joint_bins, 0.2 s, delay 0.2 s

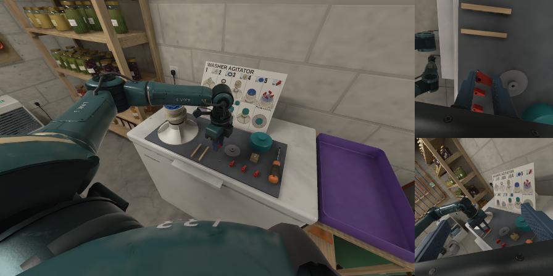R joints 132 98 -120 128 -25 33 -39, 402 -224 1223, 50 86 -7, 80 -49 -36, 110. L joints 85 44 -92 103 -95 85 142, 459 182 943, 1 0 -100, 99 -12 1, 25. Torso joints 422. Camera 102 38 1354, 63 34 -70, 47 -88 0

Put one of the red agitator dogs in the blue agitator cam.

128 128 128 128 128 128 128 255 136 144 134 121 136 138 56 40 128
